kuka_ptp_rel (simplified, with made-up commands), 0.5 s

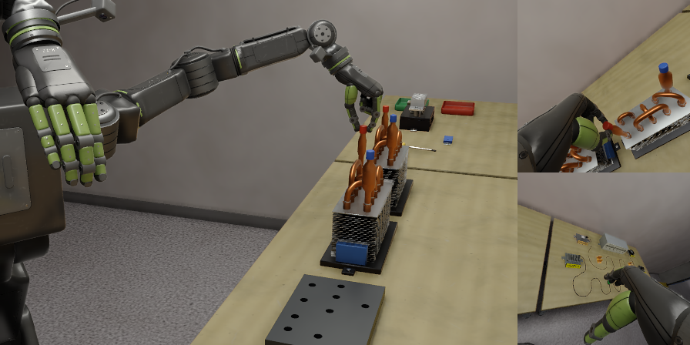R joints 124 8 -79 90 -93 101 -99, 422 55 379, 0 0 -100, 100 0 0, 96, tips 15 -12 123, 21 106 124, 4 106 125, -13 107 122, -28 104 102. L joints 68 117 -58 54 106 -71 -25, 145 818 252, 1 1 -100, -82 -58 -1, 3, tips 15 -36 124, 15 -62 125, 7 -45 63, -10 -42 56, -22 -42 51. Torso joints 414. Base. Camera 1156 -205 610, -77 56 -31, 59 81 0

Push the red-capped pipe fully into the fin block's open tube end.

L: PTP_REL {A1 2.30, A2 0.50, A3 -2.25, A4 0.99, A5 0.46, A6 1.78, A7 -0.27}
L: GRIP(0.0)
